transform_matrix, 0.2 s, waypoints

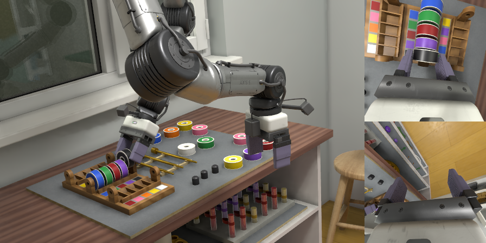R 329 -118 147, 0 0 -100, 64 -77 1, 94. L -67 34 84, -33 -55 -77, -86 51 0, 52. Camera 453 -1286 628, -25 92 -31, 97 23 -10
right matrix: 0.771 0.637 0.004 0.329 0.637 -0.771 -0.005 -0.118 0.000 0.006 -1.000 0.147; gripper: 0.094
left matrix: -0.393 -0.858 -0.332 -0.067 -0.657 0.514 -0.552 0.034 0.644 0.001 -0.765 0.084; gripper: 0.052

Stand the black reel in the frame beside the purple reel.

right matrix: 0.770 0.637 0.004 0.329 0.637 -0.770 -0.004 -0.118 0.000 0.006 -1.000 0.147
left matrix: -0.393 -0.857 -0.332 -0.067 -0.657 0.515 -0.551 0.035 0.643 0.002 -0.766 0.071; gripper: 0.047
